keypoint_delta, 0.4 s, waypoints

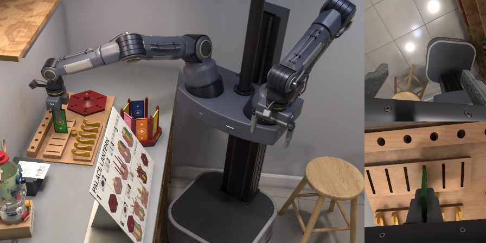R -432 1185 1501, 0 100 0, 8 0 100, 4. L 334 983 1189, 0 100 0, -82 0 58, 110. Base. Camera 1292, 3 62 79, 100 -5 0

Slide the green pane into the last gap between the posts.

R521425504499500505500500496 L500500500
